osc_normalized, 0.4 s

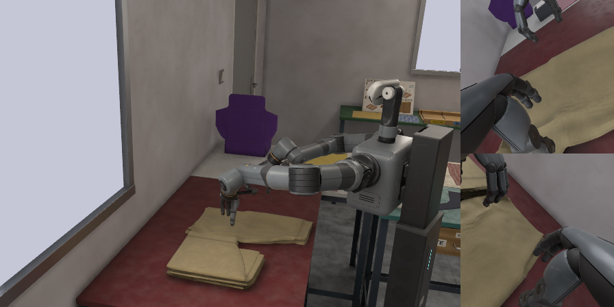R 529 120 129, 0 1 -100, 82 57 0, 64, tips 17 6 124, 27 87 125, 6 87 125, -16 87 121. L 496 350 96, 0 0 -100, -66 75 0, 64, tips 17 -6 124, 27 -87 125, 6 -87 125, -16 -87 121. Base. Camera -495 1669 911, 58 -75 -32, -79 -61 3

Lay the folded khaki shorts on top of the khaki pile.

[0.066, 0.048, -0.078, -0.002, 0.002, -0.112, -0.34, 0.000, 0.000, 0.000, 0.000, 0.000, 0.000, 0.000, 0.000, 0.000, 0.000, 0.000, 0.000, 0.004, -0.005, -0.016, -0.008, -0.003, -0.445, -0.34, 0.000, 0.000, 0.000, 0.000, 0.000, 0.000, 0.000, 0.000, 0.000, 0.000, 0.000, 0.000, 0.000, 0.000, 0.000]
